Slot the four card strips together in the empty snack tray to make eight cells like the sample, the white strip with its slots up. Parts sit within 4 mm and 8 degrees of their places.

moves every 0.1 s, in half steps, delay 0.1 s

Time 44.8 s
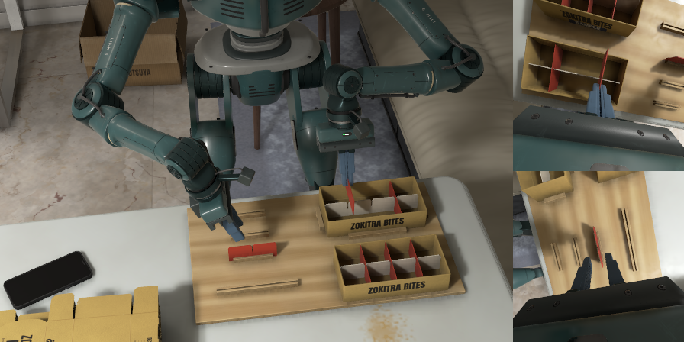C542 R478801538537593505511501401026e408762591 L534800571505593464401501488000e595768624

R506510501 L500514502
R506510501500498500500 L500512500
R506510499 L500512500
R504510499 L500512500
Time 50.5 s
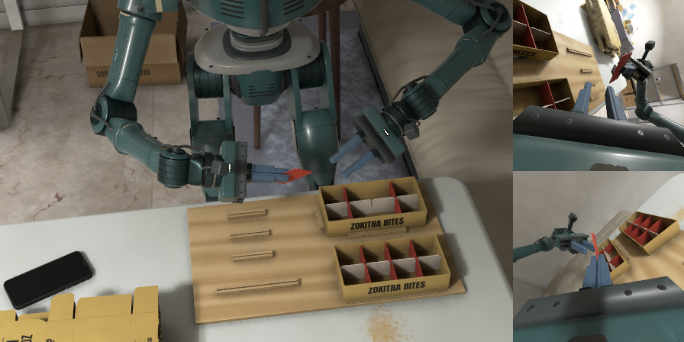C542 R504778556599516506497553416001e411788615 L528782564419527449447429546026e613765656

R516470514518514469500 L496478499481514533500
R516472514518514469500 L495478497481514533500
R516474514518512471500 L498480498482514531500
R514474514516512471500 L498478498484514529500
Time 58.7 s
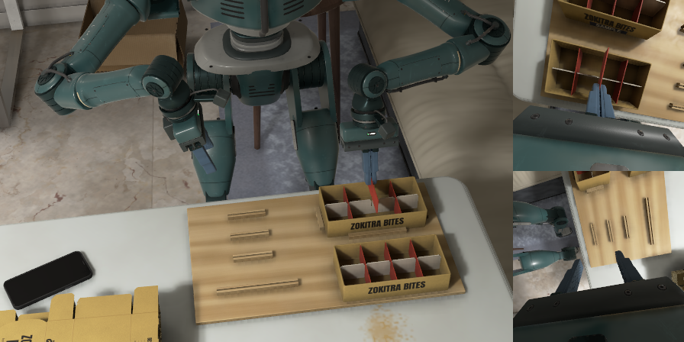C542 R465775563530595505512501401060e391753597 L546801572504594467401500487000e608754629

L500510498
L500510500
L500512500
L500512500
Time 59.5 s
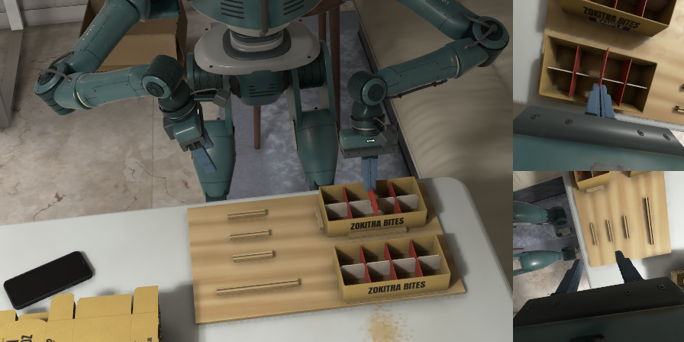C542 R465775563530595505512501401060e391753597 L546806572504594466401500487000e608756629

L500514500
L500514500
L500512500
L500512500
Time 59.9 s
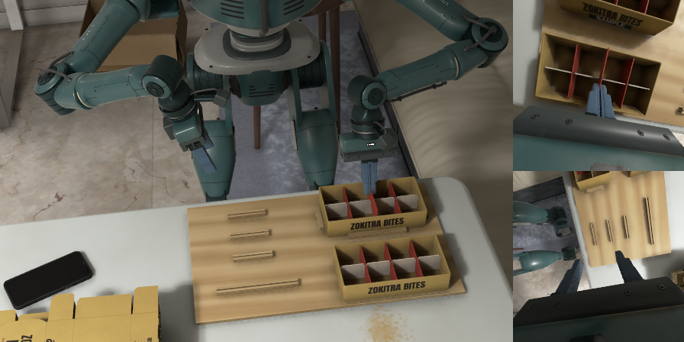C542 R465775563530595505512501401060e391753597 L546808572504594466401500487000e608756630

L500518500
L500520500
L500516500
R500500500 L498512500
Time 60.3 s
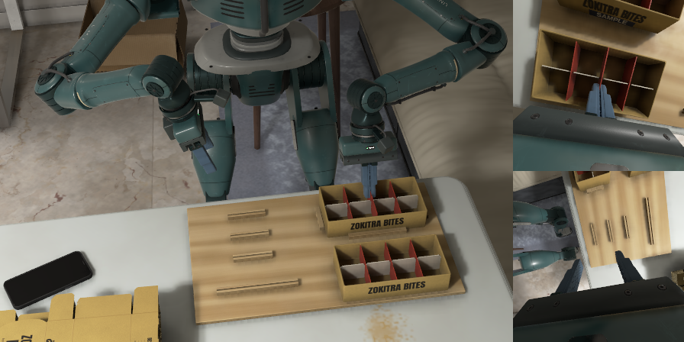C542 R465775563530595505512501401060e391753597 L546811572504594467401500487000e607757630

L498512500
L500510498
L500508498
L500510500
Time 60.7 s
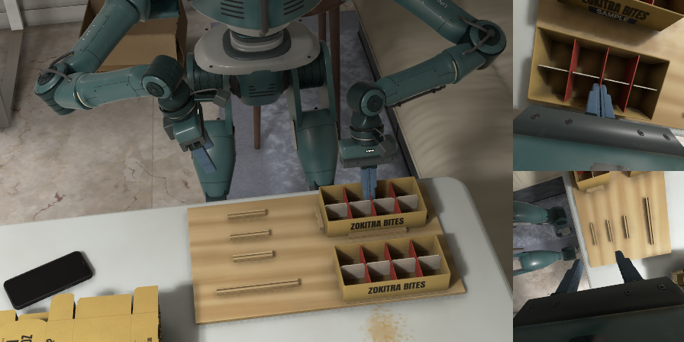C542 R465775563530595505512501401060e391753597 L546812572504594466401500487000e607758630

L500512500
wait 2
L500506498500500500512
L500502498500500500516
L500500498
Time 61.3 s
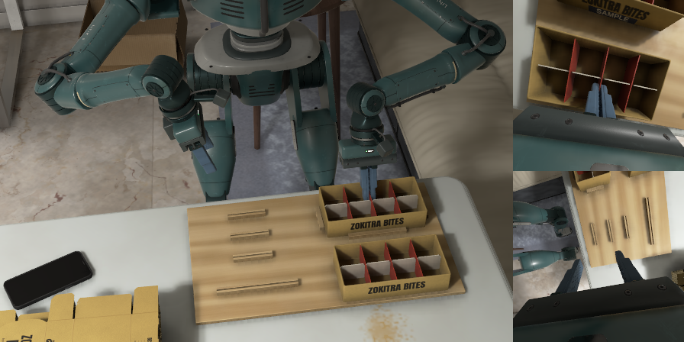C542 R465775563530595505512501401060e390754597 L546813572505594466401500487012e607758630

hold
hold
L500496500
L500482500
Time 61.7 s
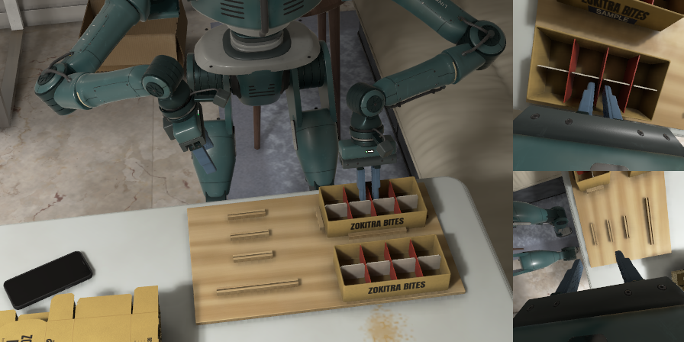C542 R465775563530595505512501401060e391753597 L546812572504594466401500487016e607758630

L500464500
L500442500
L502422502500500500540
L510410511500500500540
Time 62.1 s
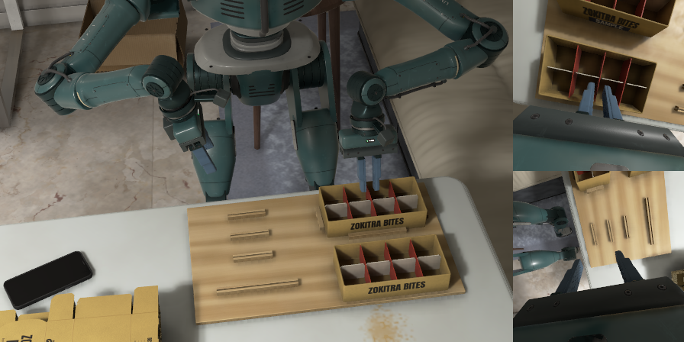C542 R465775563530595505512501401060e391753597 L546801572504594466401500487018e608754629

L517410520500500500540
L520422525500500500533
L520440525
L515460520e516472512
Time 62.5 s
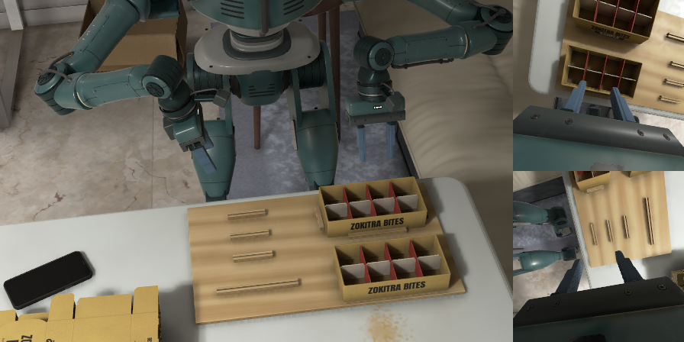C542 R465775563530595505512501401060e391753597 L549786576504594466401500488049e611748630

L510476515
L505488507
L502496502
hold
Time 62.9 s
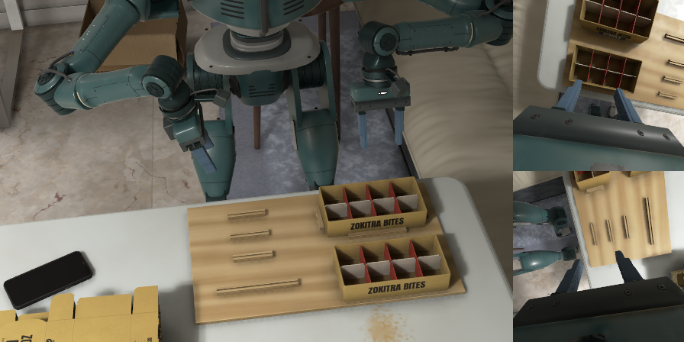C542 R465775563530595505512501401060e391753597 L551781579504594466401500488060e614744632

hold
hold
hold
hold
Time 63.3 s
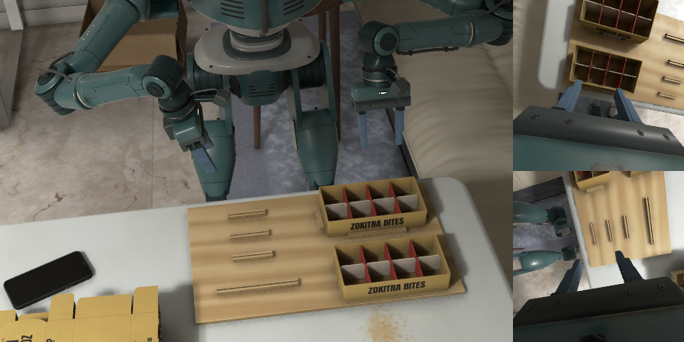C542 R465775563530595505512501401060e391753597 L551781579504594466401500487060e614744632

hold
hold
hold
hold
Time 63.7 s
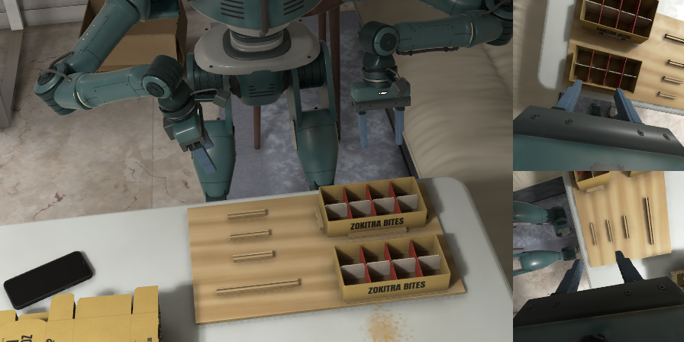C542 R465775563530595505512501401060e391753597 L551781579504594466401500487060e614744632

done
